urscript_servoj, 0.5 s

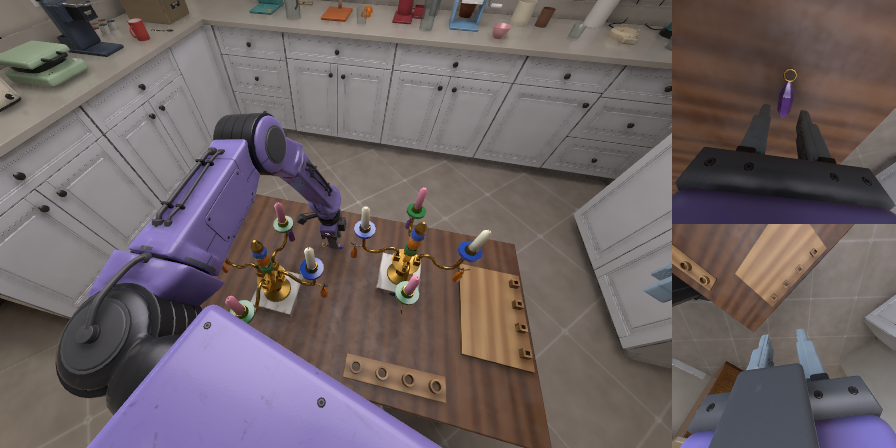R joints 128 61 57 93 -37 -110 -6, 518 -361 407, 0 0 -100, 93 -36 0, 34. L joints 102 15 9 79 -2 -26 -70, 529 262 53, 5 -14 -99, 95 31 0, 36. Torso joints 822. Base. Head 29 54. Camera 113 34 808, 51 28 -81, 48 -88 0
servoj([2.2359, 1.0601, 0.9885, 1.6217, -0.6433, -1.9183, -0.1086]) # right
rq_move(164) # right
servoj([1.7819, 0.2625, 0.1598, 1.3726, -0.0383, -0.4608, -1.2208]) # left
rq_move(158) # left
set_torso([0.822])
set_base([0.000, 0.000, 0.0000])
set_head([0.4983, 0.9481])

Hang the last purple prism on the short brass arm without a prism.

servoj([1.6607, 0.2493, 0.1804, 1.2655, -0.0354, -0.4331, -1.2184]) # left
set_base([0.000, 0.000, -0.0002])
set_head([0.4966, 0.9479])
